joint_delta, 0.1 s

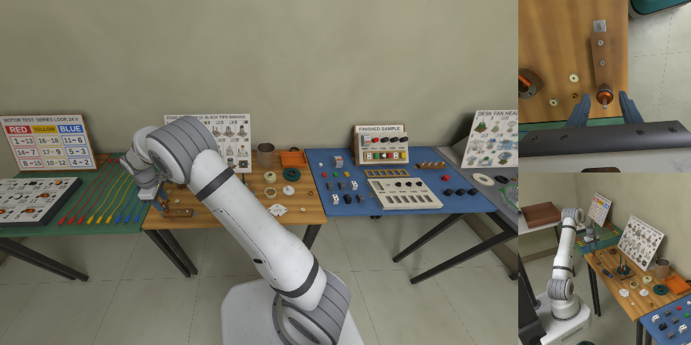R joints -43 45 82 0 53 143, 521 424 90, 0 0 -100, -98 17 0, 45. Torso joints 477. Base. Camera 3 133 710, 69 -15 -71, -21 -98 0

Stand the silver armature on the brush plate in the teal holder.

R500513504500482500500 B500500500
